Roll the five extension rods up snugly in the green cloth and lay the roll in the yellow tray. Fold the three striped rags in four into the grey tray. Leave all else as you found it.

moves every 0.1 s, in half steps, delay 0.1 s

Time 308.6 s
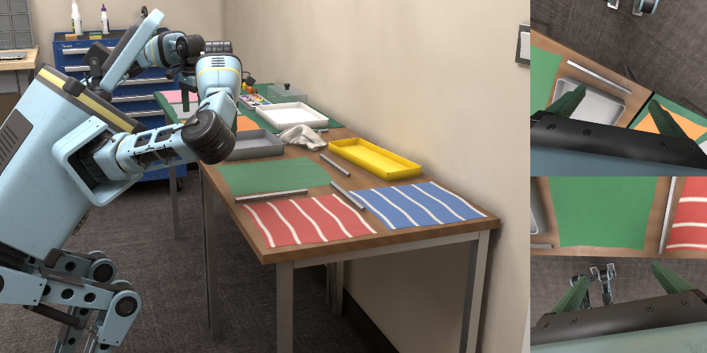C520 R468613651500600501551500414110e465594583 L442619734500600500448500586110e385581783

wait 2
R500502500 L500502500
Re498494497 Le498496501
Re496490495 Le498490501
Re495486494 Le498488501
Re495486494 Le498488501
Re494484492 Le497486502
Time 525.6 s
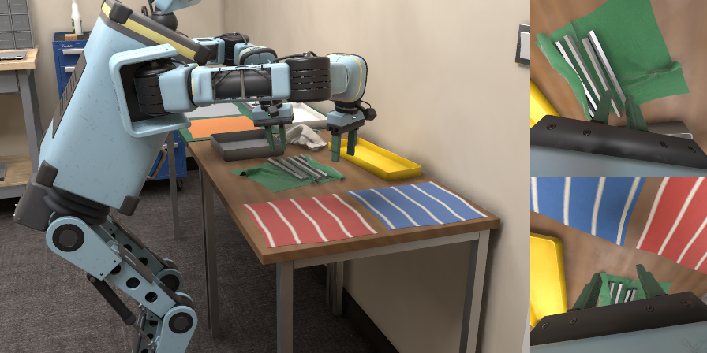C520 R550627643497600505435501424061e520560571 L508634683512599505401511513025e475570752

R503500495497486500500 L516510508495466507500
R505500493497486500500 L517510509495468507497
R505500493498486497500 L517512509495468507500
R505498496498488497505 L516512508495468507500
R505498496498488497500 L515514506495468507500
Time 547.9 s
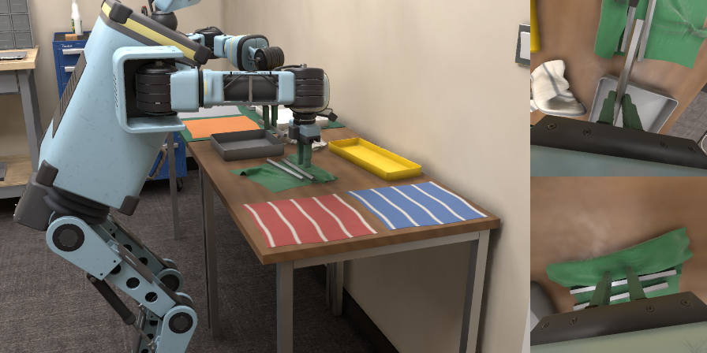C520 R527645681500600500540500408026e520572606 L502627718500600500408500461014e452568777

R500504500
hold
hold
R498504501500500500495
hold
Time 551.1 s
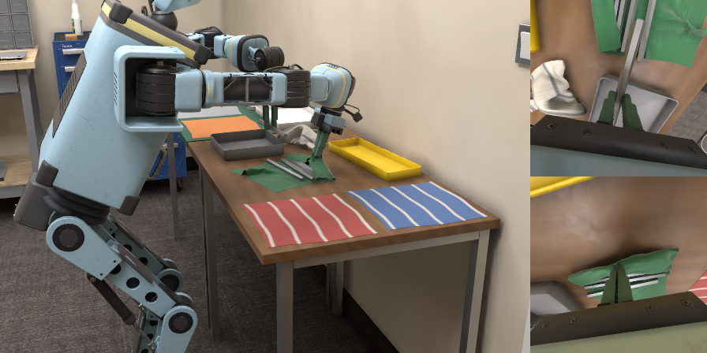C520 R537639686467594490540504408002e512576628 L502627718500600500408500461014e452568777

R511502504499500506500
R506502501500500503500
hold
hold
hold
L501506494
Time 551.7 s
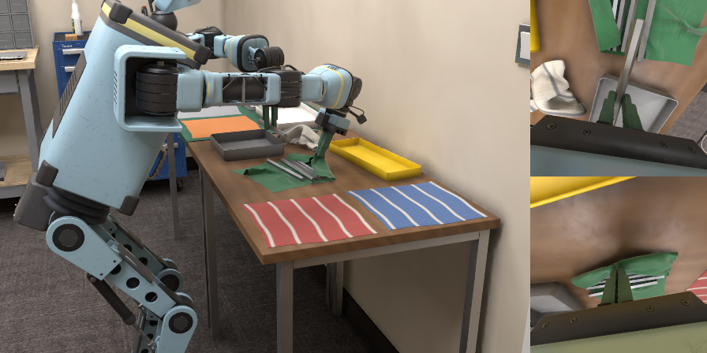C520 R538639686464593489540504408002e508578634 L502627718500600500408500461014e452568777

L501514489
L501524482
L501532479500498500500
L503538478
L504542476
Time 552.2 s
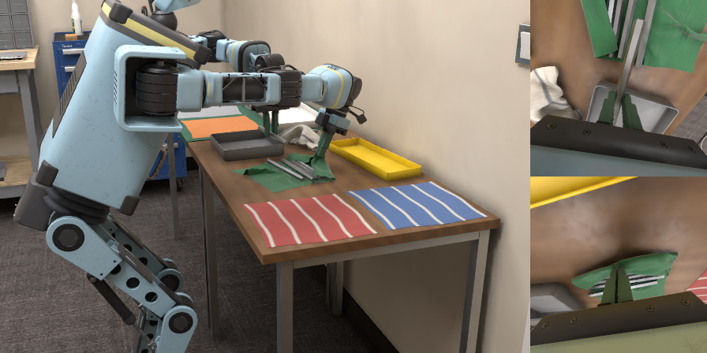C520 R538639686464593489540504408002e508577634 L503634713500600500408500460014e456571774

L506546478499498498500
L507546479
L505544486
L501546492
L499548498
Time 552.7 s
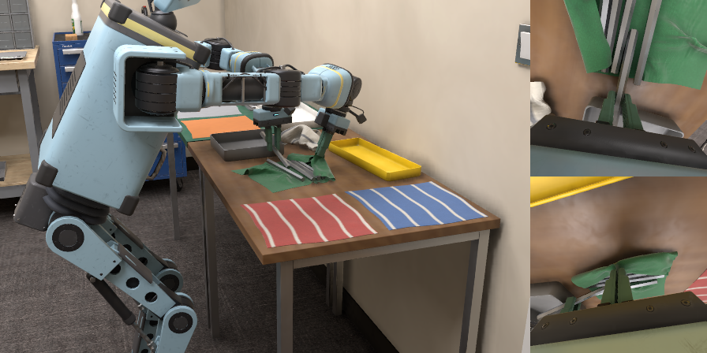C520 R538639686465593489540504408002e508577634 L504642708502600500409502460015e459576771

L497552502
L495542504
L495534507501500504500
hold
hold
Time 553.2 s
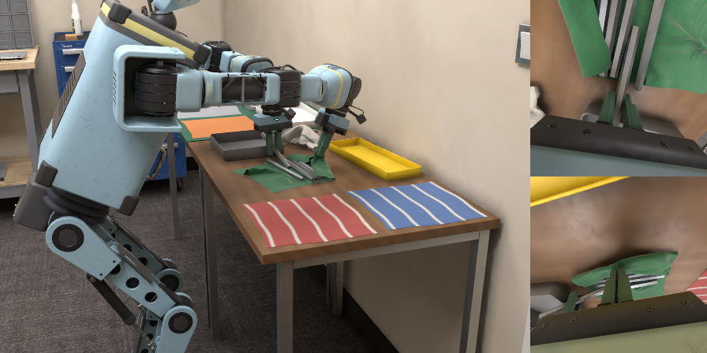C520 R538639686464593489540504408002e508578634 L504646708502600500409501459014e459578770

L497528505
L501530507
L502532509
R504502502 L506534511
R505504503 L511536514
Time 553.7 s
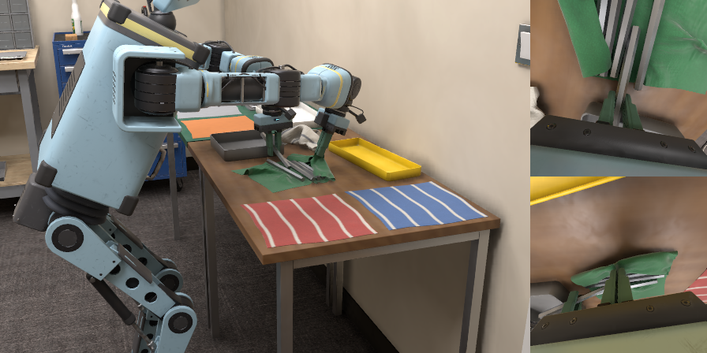C520 R538639686465593489540504408002e508578634 L505646708501600499409501460015e459578770

L514536517
R502504503 L512532516502500503500
L512530516
L512532516
R504504502 L514532517
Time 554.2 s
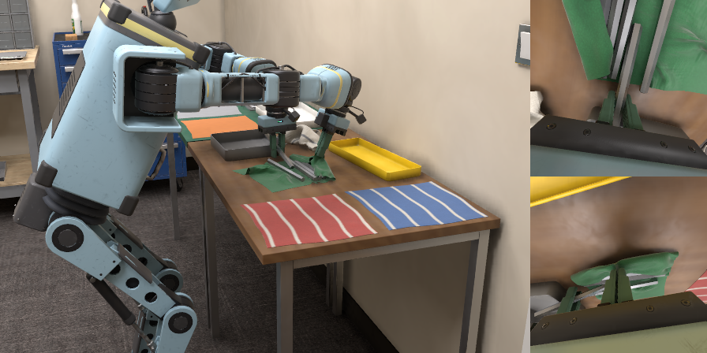C520 R538639686465593489540504408002e508578634 L508648710500600499408500460015e460579769

L512530516
R502504503 L511530517502498503500e505506493
L511530517e505506493
R504504502 L510532515e502508496
L508532514
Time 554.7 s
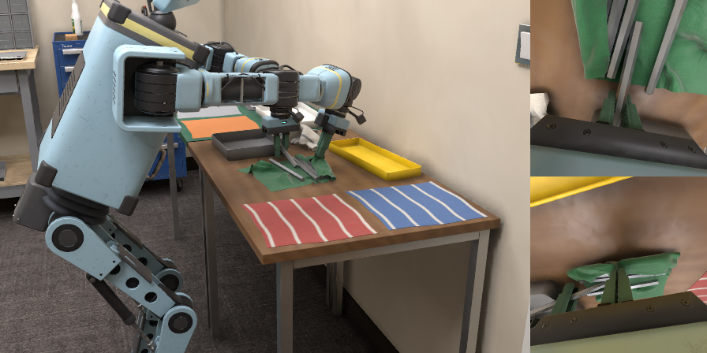C520 R538640686465593489540504408002e507578635 L511649711500600500408500460015e461579768

R504504502
L503526510
hold
hold
hold
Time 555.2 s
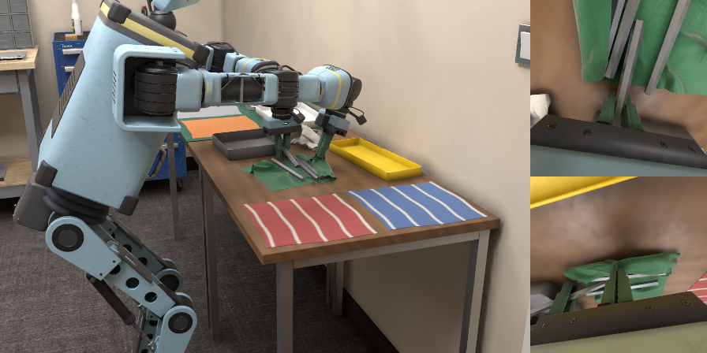C520 R538640686465593489540504408002e507578635 L511649712500600500408500460014e461579768

hold
hold
L500516510
L500506510
L499488508
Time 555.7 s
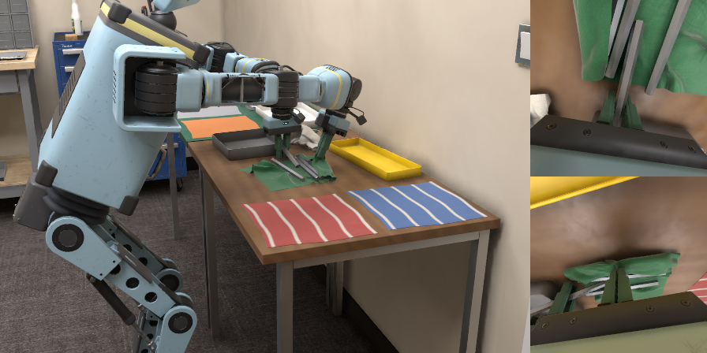C520 R538640686464593489540504408002e507578635 L511649712499600500408499460014e461579768

R501500502501500502500 L495470507
L489452506500498500500
L482450509
L477454513
L474462515
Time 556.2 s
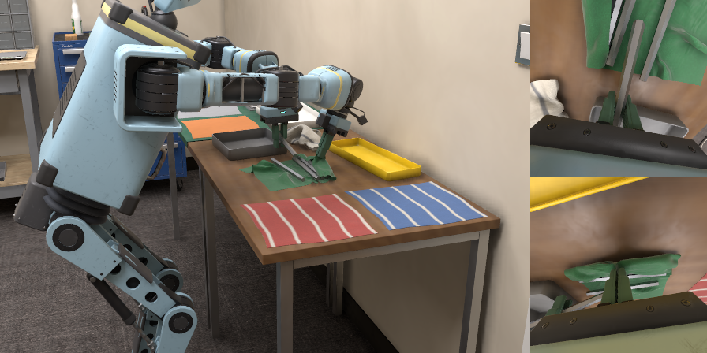C520 R539640686464593490540505408002e507578636 L508639715499600500409499459014e458574772

L476472514
L480482510
L489492506
hold
L500500500
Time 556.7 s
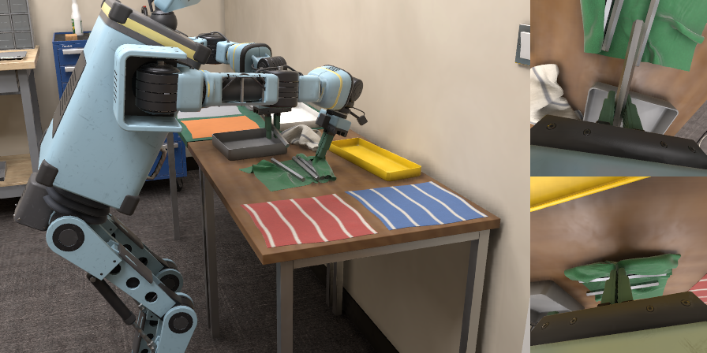C520 R539640686464593489540505408002e507578636 L504635717499600500409499459014e454572775

hold
hold
L504500489498500497500
L508500478495502494500
L513500465494502489500
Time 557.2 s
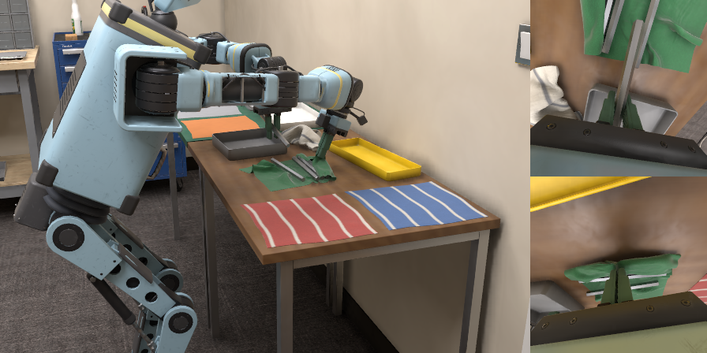C520 R539640686464593489540505408002e507578636 L505635715501600499408500460014e455572775

L518500455495504487500
L522502447492504483500e519506482
L524504443489504483500e518506484
L524504443490504480500e518508484
L526504442490504480500
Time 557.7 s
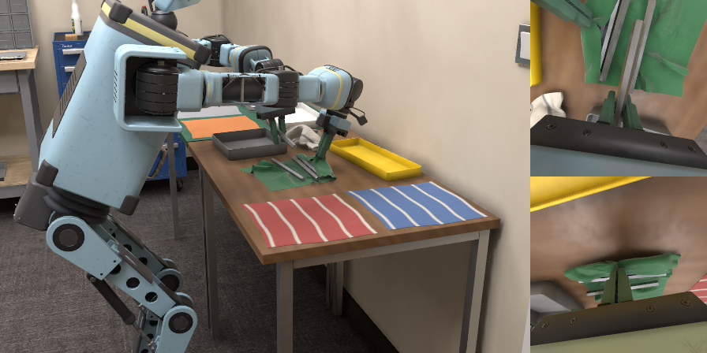C520 R539640686464593489540505408002e507578636 L511635701516598491408512462014e460574770

L526506439492504486500
L527506438494504489500
L529512439495504491500
L528518445495504491500
L522522460
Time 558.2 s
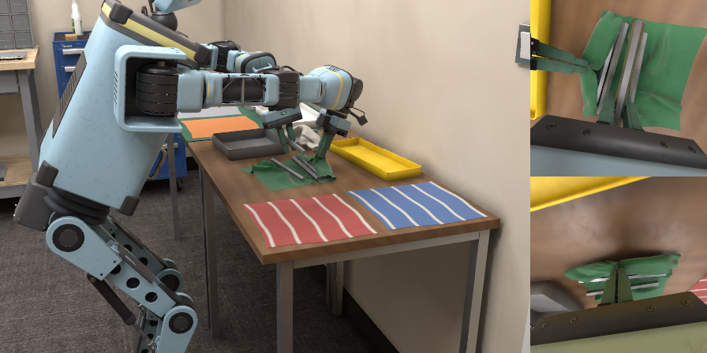C520 R539640686464593489540505408002e507578636 L518638685526595485408519465014e468578761

L514526476498502497500
L509528488498500497500
L505526493
L503516498
hold
